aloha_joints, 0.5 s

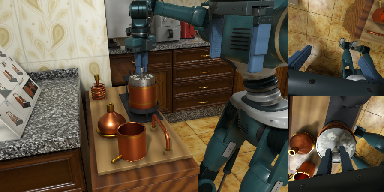R joints 107 43 -99 117 -78 87 -47, 389 -147 203, 0 0 -100, -87 -50 0, 19. L joints -3 123 23 116 128 -91 34, 334 329 338, 0 0 -100, 0 -100 0, 110. Torso joints 439. Base. Camera 589 699 435, -22 -91 -36, -97 25 -4
[-0.047, 2.149, 0.403, 2.027, 2.235, -1.586, 0.596, 1.00, 1.867, 0.754, -1.723, 2.043, -1.359, 1.523, -0.827, 0.17, 0.439, 0.000, 0.000, 0.000]

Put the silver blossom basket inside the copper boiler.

[-0.044, 2.150, 0.404, 2.024, 2.237, -1.590, 0.595, 1.00, 1.778, 0.748, -1.809, 2.061, -1.486, 1.417, -0.806, 0.00, 0.438, 0.000, 0.000, 0.000]
